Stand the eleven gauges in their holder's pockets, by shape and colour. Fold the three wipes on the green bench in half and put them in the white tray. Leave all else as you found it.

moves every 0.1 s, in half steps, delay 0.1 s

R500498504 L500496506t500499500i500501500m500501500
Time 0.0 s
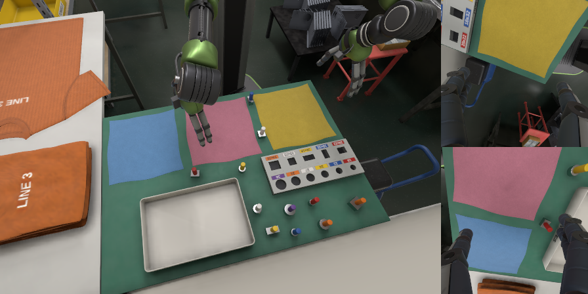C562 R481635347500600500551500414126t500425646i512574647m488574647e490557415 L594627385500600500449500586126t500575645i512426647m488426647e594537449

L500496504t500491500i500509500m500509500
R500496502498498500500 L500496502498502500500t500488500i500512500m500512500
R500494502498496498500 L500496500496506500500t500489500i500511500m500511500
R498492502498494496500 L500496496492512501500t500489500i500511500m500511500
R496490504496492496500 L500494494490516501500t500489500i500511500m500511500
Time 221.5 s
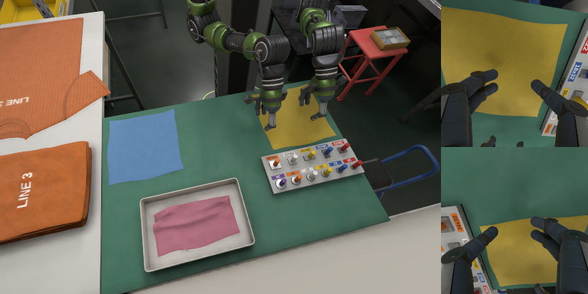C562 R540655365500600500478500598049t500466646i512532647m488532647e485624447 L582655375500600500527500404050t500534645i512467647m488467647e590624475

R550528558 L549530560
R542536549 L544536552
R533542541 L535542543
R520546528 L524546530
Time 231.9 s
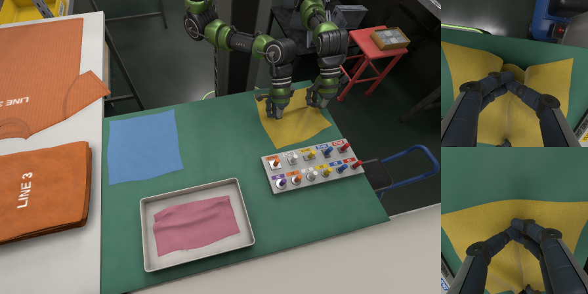C562 R550666376500600501475499597000t500498644i512503646m488503646e483624450 L591666386500600501526501403000t500496641i512491645m488483644e591624488

Rt500498500i500501500m500501500 L500482502
Ri500499500 L500484500
Rt500501499m500499499 L500486500
Ri500497499m500498499
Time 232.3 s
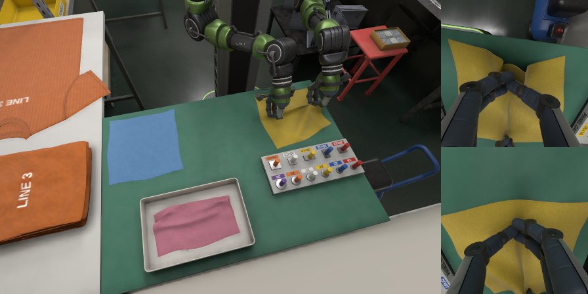C562 R550666376500600501475499597000t500496645i512505647m488504647e483624450 L591664386500600501526501403000t500496641i512491645m488483644e591624488

hold
Rt500502500m500497499
hold
Rm500498499
Rt500501500i500498500m500499500
Ri500499500
hold
Rt500496500i500504500m500504500
Rt500481502i500516501m500516501
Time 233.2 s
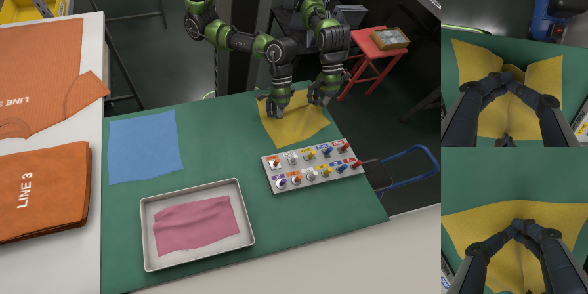C562 R550666376500600501475499597000t500496645i512504647m488504647e483624450 L591663386500600501526501403000t500496641i512491645m488483644e590624488

Rt500473501i500529500m500529500
Rt500472500i500531500m500531500
Rt500479499i500522499m500522499
Rt500488499
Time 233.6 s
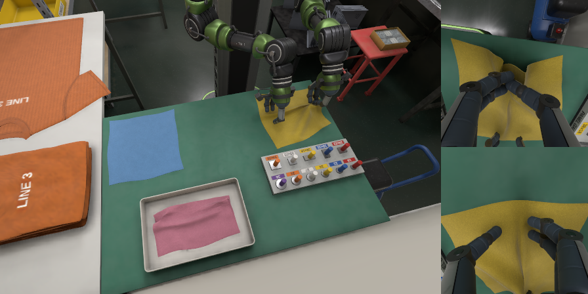C562 R550666376500600501475499597053t500465646i512535647m488535647e483624450 L591663386500600501526501403000t500496641i512491645m488483644e590624488

hold
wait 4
R500500502t500501500i500499500m500499500
R502502502t500505499i500496499m500496499
R504506504t500502500i500498500m500498500
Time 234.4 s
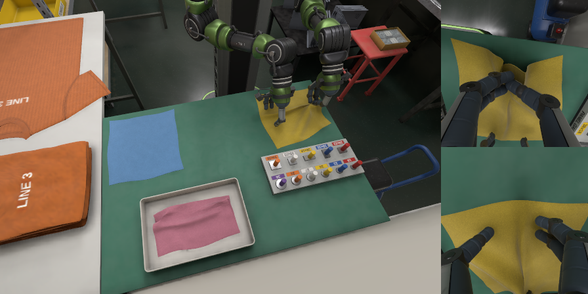C562 R550666376500600501475499597062t500460646i512539647m488539647e483624450 L591663386500600501526501403000t500496641i512491645m488483644e590624488

R504508504t500505500i500496500m500496500
R504508504t500499500i500500501m500500501
R502508502498500500500t500499500
R502508502i500501500m500501500
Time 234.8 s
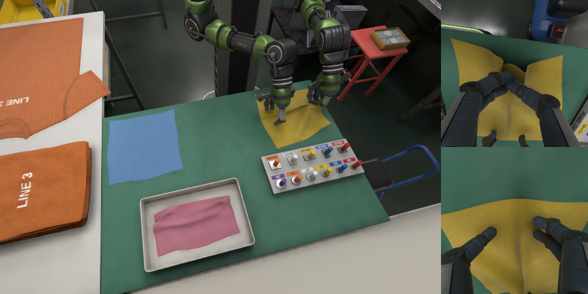C562 R551667376500600501475499597057t500463645i512537647m488536647e483624450 L591663386500600501526501403000t500496641i512491645m488483644e590624488

R500508502
hold
hold
hold
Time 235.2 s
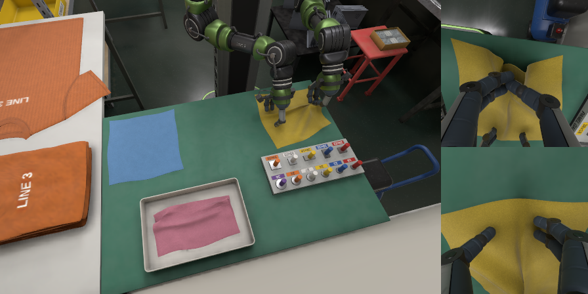C562 R551668376500600500475500597057t500462645i512537647m488537647e483624450 L591663386500600501526501403000t500496641i512491645m488483644e590624488

hold
R500500502
R500502502
R500504502
R500506502
R500508502
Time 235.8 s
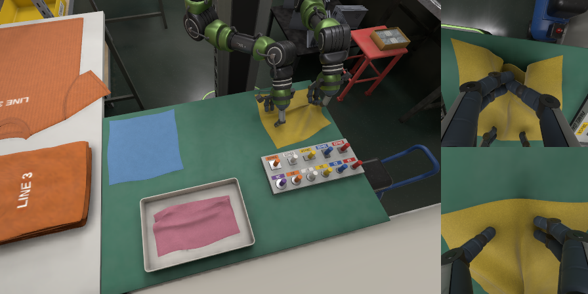C562 R551669376500600500475500597057t500462645i512537647m488537647e483624450 L591663386500600501526501403000t500496641i512491645m488483644e590624488

R498508502
R498508500
hold
hold
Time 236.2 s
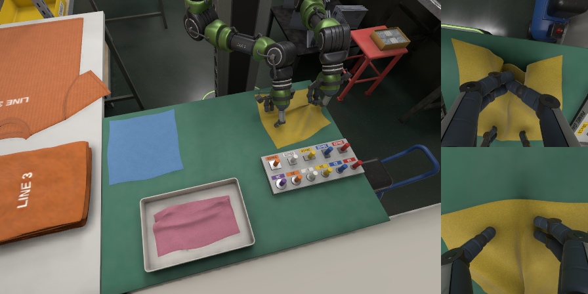C562 R551669376500600500475499597058t500462645i512537646m488537646e483624450 L591663386500600501526501403000t500496641i512491645m488483644e590624488

hold
R498506502t500505500i500495500m500495500
hold
hold
R500504502t500505500
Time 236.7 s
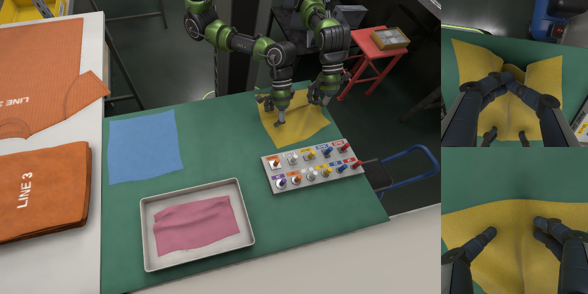C562 R551669376500600501475499597055t500464646i512536646m488536646e483624450 L591663386500600501526501403000t500496641i512491645m488483644e590624488

Rt500505500i500495500m500495500
R500506500t500505500i500500501m500500501
Rt500505500
Rt500505500
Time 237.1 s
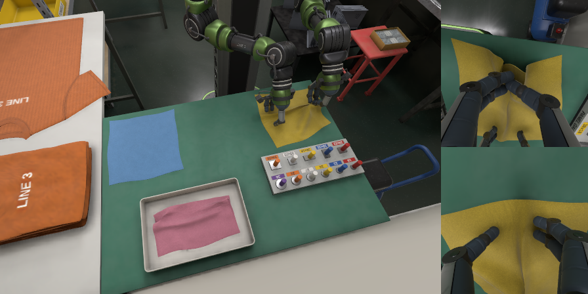C562 R551669376500600500475499597050t500470646i512537647m488536647e483624450 L591663386500600501526501403000t500496641i512491645m488483644e590624488

Rt500505500
R498504502t500505500
Rt500505500i500499500m500499500
R498506502t500505500
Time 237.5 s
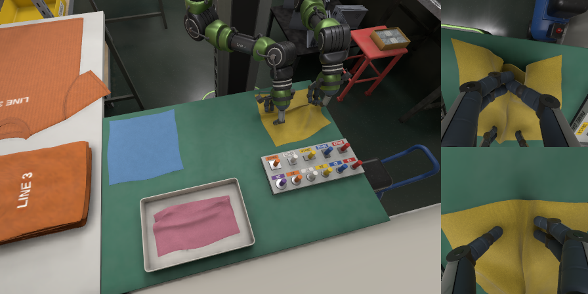C562 R551669376500600501475499597045t500474646i512537647m488537647e483624450 L591663386500600501526501403000t500496641i512491645m488483644e590624488

Rt500506500
Rt500506500
Rt500506500
Rt500507500i500499500m500499500
Rt500507499
Rt500508499
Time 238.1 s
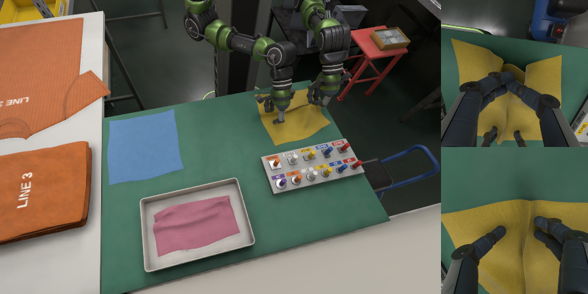C562 R551669375500600500475501597041t500479647i512538647m488537647e483624450 L591663386500600501526501403000t500496641i512491645m488483644e590624488

R498506506t500508499
Rt500507499
R498506504t500506499
Rt500506499
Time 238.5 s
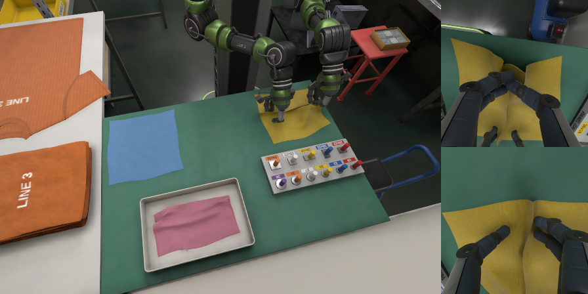C562 R551669376500600500475500597033t500486646i512537647m488536647e483624450 L591663386500600501526501403000t500496641i512491645m488483644e590624488

Rt500506500i500501500m500501500
Rt500505500i500501500m500501500
R498506502t500505500
Rt500505500
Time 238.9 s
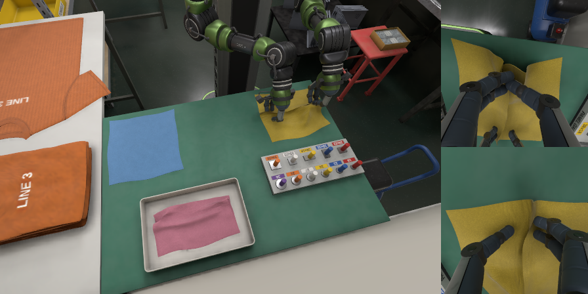C562 R551669376500600500475500597028t500492646i512537646m488536646e483624450 L591663386500600501526501403000t500496641i512491645m488483644e590624488

Rt500506499
R498508506t500506499
Rt500507497i500495500m500495500
Rt500511494i500490499m500490499
Rt500514492i500487498m500487498
